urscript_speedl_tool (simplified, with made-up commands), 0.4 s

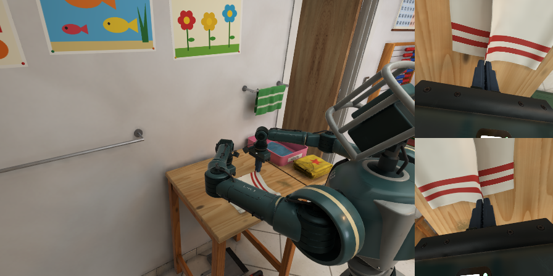R 278 683 1052, 1 100 0, -54 0 84, 2. L 88 688 927, 0 100 1, 53 1 -85, 2. Base. Camera 762, 0 43 90, 100 -1 0

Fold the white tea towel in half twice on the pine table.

right: speedl(in_tool([0.004, 0.089, 0.071, 0.03, 0.00, 0.00]), a=5)
right: rq_move(255)
left: speedl(in_tool([-0.003, -0.082, 0.070, -0.05, -0.01, 0.00]), a=5)
left: rq_move(254)
set_base([0.000, 0.000, 0.000])
